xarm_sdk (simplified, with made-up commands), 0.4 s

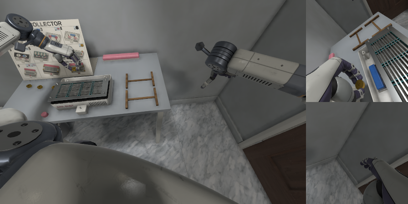R 621 -83 111, 8 2 -100, 82 -57 6, 96, tips 15 -29 113, 21 122 114, 4 122 115, -12 123 111, -29 119 90. L 425 613 121, -1 1 -100, -60 80 1, 16, tips 15 -31 124, 24 -64 126, 7 -62 125, -10 -42 56, -22 -42 51. Base. Head 23 54. Camera 117 28 521, 54 23 -81, 39 -92 0
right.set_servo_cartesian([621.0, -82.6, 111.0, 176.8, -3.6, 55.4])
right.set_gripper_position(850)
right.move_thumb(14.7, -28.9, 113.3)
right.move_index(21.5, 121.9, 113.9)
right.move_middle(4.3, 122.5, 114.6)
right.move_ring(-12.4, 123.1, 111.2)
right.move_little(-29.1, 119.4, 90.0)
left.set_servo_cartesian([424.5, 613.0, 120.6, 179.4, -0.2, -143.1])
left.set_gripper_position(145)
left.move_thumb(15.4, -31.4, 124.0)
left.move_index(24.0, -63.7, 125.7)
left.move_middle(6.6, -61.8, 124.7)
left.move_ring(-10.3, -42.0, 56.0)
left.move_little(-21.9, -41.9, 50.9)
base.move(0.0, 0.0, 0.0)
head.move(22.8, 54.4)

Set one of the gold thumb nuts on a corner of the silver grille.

right.set_servo_cartesian([621.2, -82.7, 110.8, 176.8, -3.6, 55.4])
right.move_thumb(14.8, -29.0, 113.3)
right.move_index(21.5, 121.8, 114.0)
right.move_middle(4.3, 122.8, 113.9)
right.move_ring(-12.4, 124.0, 110.9)
right.move_little(-29.2, 119.6, 90.0)
left.set_servo_cartesian([435.3, 510.7, 122.9, 179.9, -0.4, -134.1])
left.set_gripper_position(12)
left.move_thumb(17.3, -44.1, 120.1)
left.move_index(23.0, -54.8, 122.7)
left.move_middle(6.3, -56.7, 122.8)
left.move_ring(-10.5, -42.3, 55.8)
left.move_little(-21.3, -41.1, 51.5)
